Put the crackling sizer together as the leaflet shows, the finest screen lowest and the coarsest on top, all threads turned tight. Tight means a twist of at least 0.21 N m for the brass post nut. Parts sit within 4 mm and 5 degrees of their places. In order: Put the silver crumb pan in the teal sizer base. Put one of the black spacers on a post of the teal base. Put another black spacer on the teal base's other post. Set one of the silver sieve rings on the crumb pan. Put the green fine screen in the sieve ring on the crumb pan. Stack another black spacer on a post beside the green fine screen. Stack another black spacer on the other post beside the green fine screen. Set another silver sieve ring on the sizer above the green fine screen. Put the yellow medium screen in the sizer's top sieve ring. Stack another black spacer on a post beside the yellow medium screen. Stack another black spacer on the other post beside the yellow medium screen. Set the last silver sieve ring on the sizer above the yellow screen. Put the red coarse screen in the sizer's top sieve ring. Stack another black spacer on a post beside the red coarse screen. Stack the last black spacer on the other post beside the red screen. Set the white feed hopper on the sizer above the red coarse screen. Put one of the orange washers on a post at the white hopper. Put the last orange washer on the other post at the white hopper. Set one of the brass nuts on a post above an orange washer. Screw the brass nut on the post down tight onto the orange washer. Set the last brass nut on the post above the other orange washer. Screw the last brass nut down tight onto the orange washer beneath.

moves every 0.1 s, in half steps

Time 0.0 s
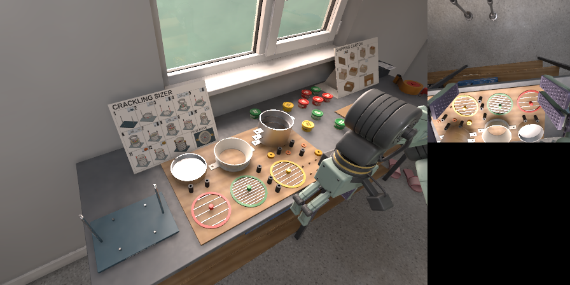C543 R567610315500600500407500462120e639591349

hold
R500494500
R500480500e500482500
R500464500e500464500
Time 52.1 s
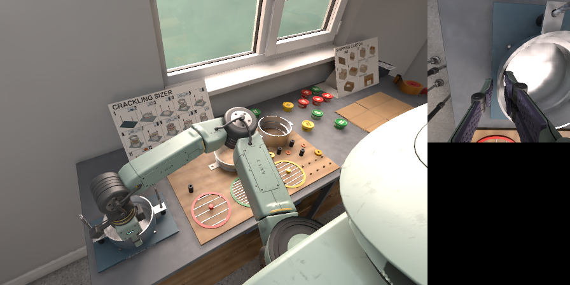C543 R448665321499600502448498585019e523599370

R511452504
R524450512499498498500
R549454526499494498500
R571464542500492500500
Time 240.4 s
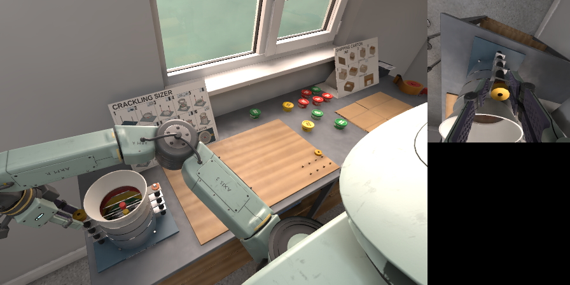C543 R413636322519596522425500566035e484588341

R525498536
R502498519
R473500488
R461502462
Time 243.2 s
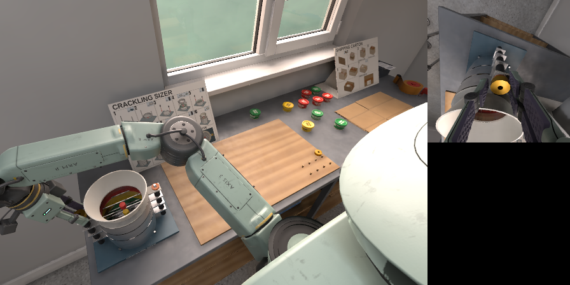C543 R415636323519596522425500566035e487587343

R498498517
R476500491
R468500471
R481500472
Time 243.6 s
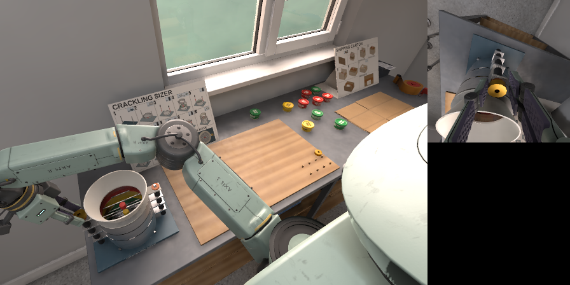C543 R412635322520596522425500566034e484588341

R502500483
R523500508
R529500528
R519500528
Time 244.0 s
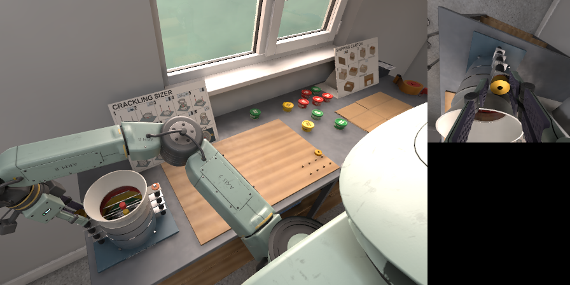C543 R415636324519596522425500566034e487587343

R499498518
R477500492
R470502470
R480500470
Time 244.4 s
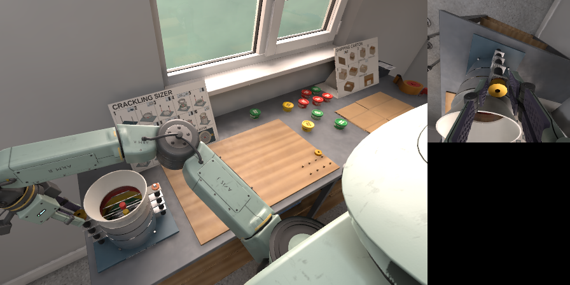C543 R413635322520596522425501566035e484588341

R501500484
R522500509
R529500528
R520500530
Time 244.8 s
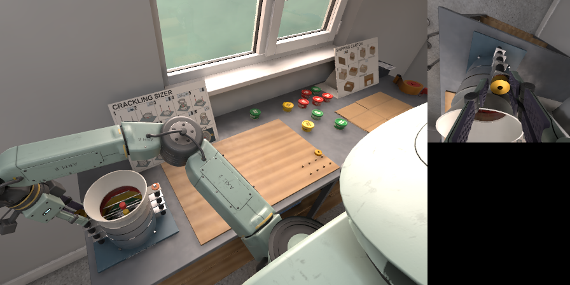C543 R415636323519596522425500566035e487587343

R499498518
R478500491
R468500471
R480500470
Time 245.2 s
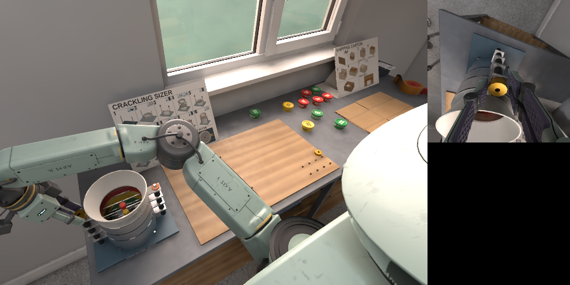C543 R412635322520596521425501566035e484588341

R498500481
R523500508
R530500527
R520500530
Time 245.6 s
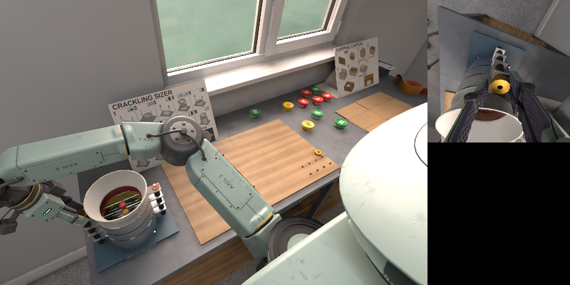C543 R415636324518596522425499566035e487587343

R498500517
R480500493500500497500
R470500473
R476500468
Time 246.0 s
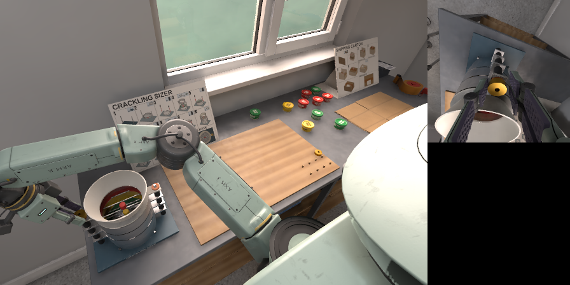C543 R412635322520596522424501565035e484588341

R498500481501498502500
R512498503500488500500
R514496519500478500500
R510498517500472500500
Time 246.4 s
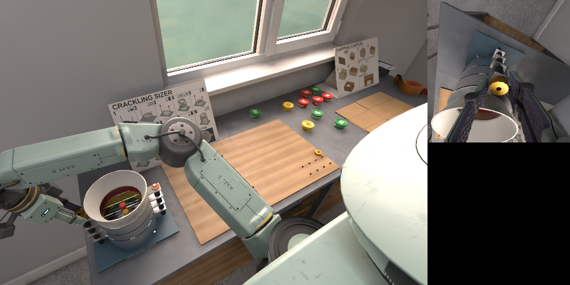C543 R414635322517596524419500559034e486587342

R504500505500470500500
R501500502500470500500
R502498499500472500500
R502498499500482500500
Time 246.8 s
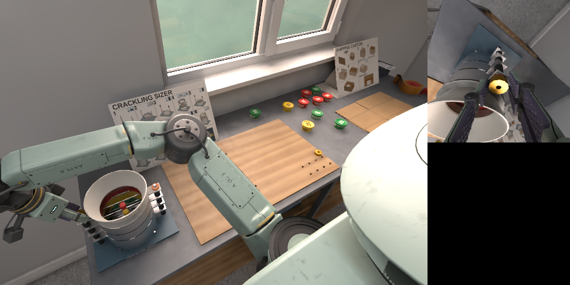C543 R414635323511596527408500539034e488587345

R500500500
hold
hold
R500500500500500500485
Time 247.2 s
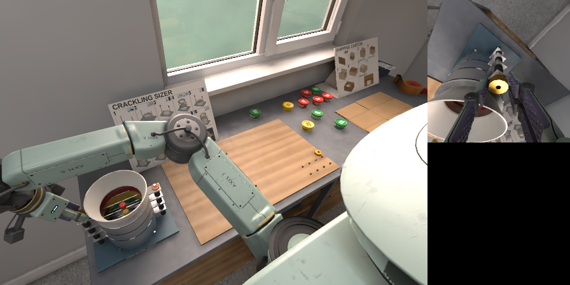C543 R414635323511596527407500538034e489587345

hold
hold
hold
hold
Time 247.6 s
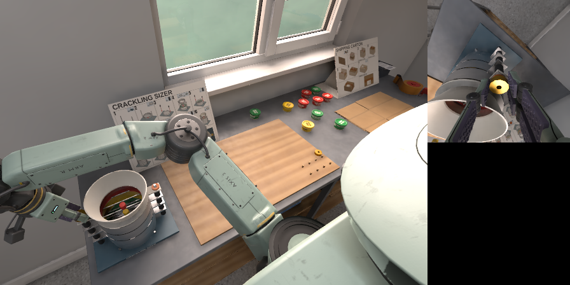C543 R414635323511596527407500538030e489587345

hold
hold
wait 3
R498500501500502500500
R498500501500516500500
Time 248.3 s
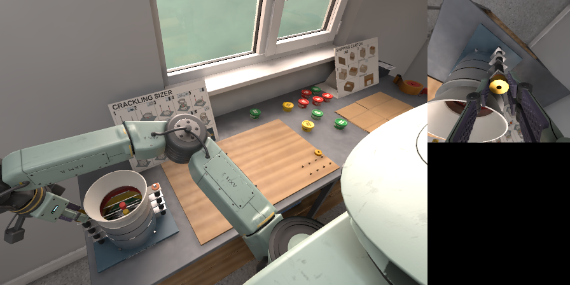C543 R414635323512596527408500539030e489587345

R498500501500532500500
R497500502500540500500
R498500504501542502500
R498500504501542502500
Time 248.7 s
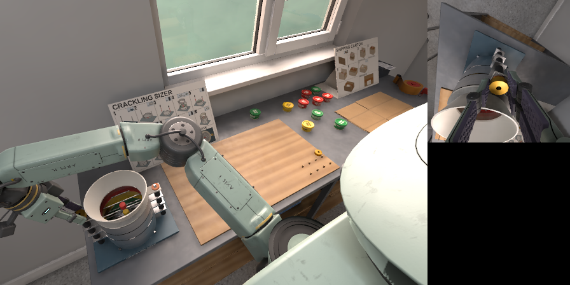C543 R414635323517596523420500559029e486587343

R501500504502540499500
R501500504502528499500
hold
hold
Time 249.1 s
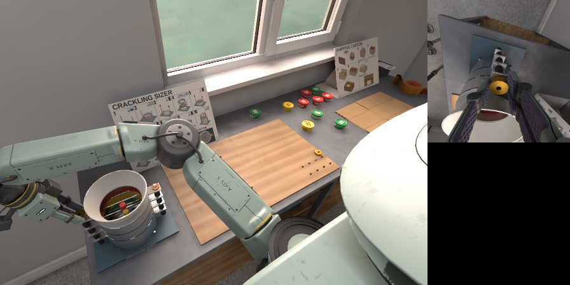C543 R413635323521596520431500572029e485588342

R502500503500518500500
R501500504500530500500
R501500504502534499500
R501500504502536499500
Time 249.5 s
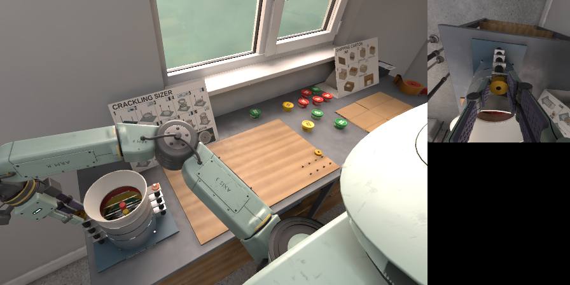C543 R413635323524596516442501581029e484588341

R502500503503536500500
R502500503501536502500
R500500503500534500500
R500500503500532500500
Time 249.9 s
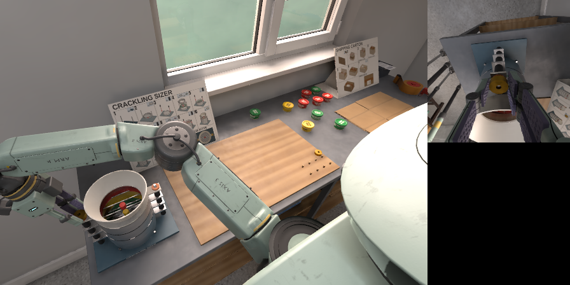C543 R414635324528596510465501594031e483589341

R500500503502522499500
R498500501
hold
R497500502501500502500
R497500502501500502510
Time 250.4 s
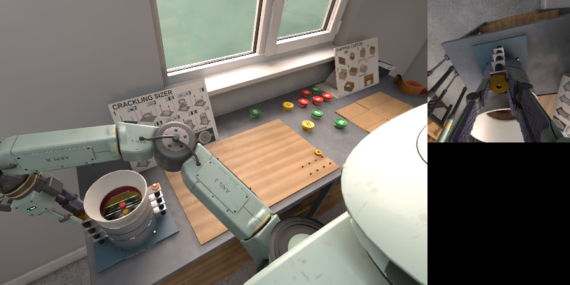C543 R414635324529595508471501596030e483589340

R496500501501500502506
hold
R500500500
hold
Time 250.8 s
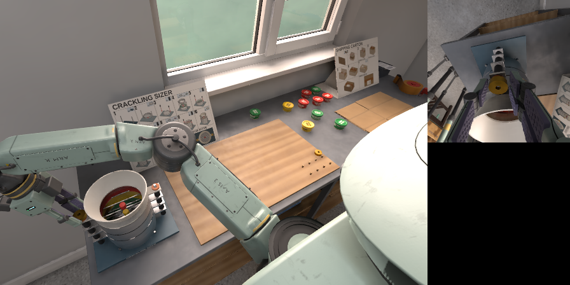C543 R413635324528596509471500596036e483589340

hold
R499496498
R495482496
R493462498
